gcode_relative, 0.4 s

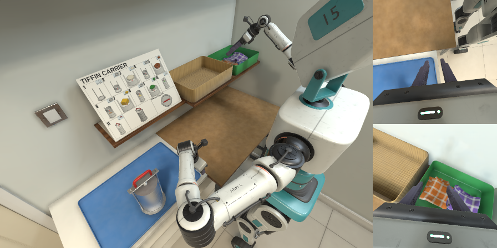R 680 -399 445, 64 22 -74, 33 -94 1, 80. L 352 279 115, 0 -31 -95, -100 0 0, 38. Base. Camera 30 641 900, 54 -49 -69, -70 -71 -5

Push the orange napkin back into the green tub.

T1 G91 G1 X-70.9 Y5.4 Z16.3 A-0.4 B1.0 C-2.3 S111.0
